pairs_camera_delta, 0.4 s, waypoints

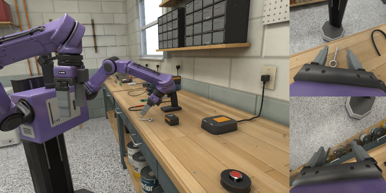R -212 32 517, -4 97 24, 5 -24 97, 86. L -3 83 997, -57 76 32, 20 -25 95, 59. Camera 383, -6 -97 -25

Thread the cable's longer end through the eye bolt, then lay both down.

R: position x=+46 y=-3 z=+118 rotation rx=-3.5 ry=-35.1 rz=-1.3 grip=+1 | L: position x=-31 y=-40 z=+27 rotation rx=-1.8 ry=-11.0 rz=-16.7
